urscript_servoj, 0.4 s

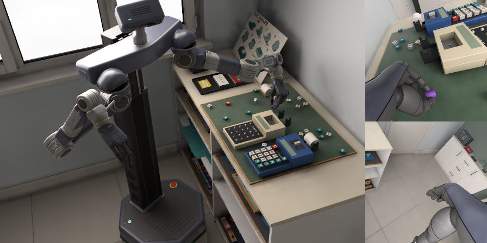R joints 104 69 -37 130 94 -108 15, 276 -363 320, 1 0 -100, 100 1 1, 96, tips 15 -12 123, 21 106 124, 4 106 125, -13 107 122, -28 104 102. L joints 41 73 100 49 -53 -101 -104, 364 555 44, -9 -33 -94, -96 28 -1, 5, tips 15 -32 124, 16 -59 125, 7 -45 63, -10 -42 56, -22 -41 51. Torso joints 592. Base. Camera 1314 -1035 1406, -56 55 -62, 73 68 -7
servoj([1.8161, 1.1976, -0.6386, 2.2604, 1.6429, -1.8929, 0.2565]) # right
rq_move(0) # right
set_thumb([0.015, -0.012, 0.123]) # right
set_index([0.021, 0.106, 0.124]) # right
set_middle([0.004, 0.106, 0.125]) # right
set_ring([-0.013, 0.107, 0.122]) # right
set_little([-0.028, 0.104, 0.102]) # right
servoj([0.7142, 1.2677, 1.7378, 0.8597, -0.9223, -1.7687, -1.8164]) # left
rq_move(242) # left
set_thumb([0.015, -0.032, 0.124]) # left
set_index([0.016, -0.059, 0.125]) # left
set_middle([0.007, -0.045, 0.063]) # left
set_ring([-0.010, -0.042, 0.056]) # left
set_little([-0.022, -0.041, 0.051]) # left
set_torso([0.592])
set_base([0.000, 0.000, 0.0000])

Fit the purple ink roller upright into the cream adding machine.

servoj([1.8170, 1.1972, -0.6377, 2.2605, 1.6441, -1.8933, 0.2561]) # right
servoj([0.4210, 1.2496, 1.7651, 1.3685, -0.7139, -1.6648, -2.3321]) # left
rq_move(255) # left
set_thumb([0.017, -0.045, 0.120]) # left
set_index([0.018, -0.047, 0.120]) # left
set_ring([-0.010, -0.043, 0.055]) # left
set_little([-0.022, -0.042, 0.051]) # left
set_base([0.000, 0.000, -0.0001])
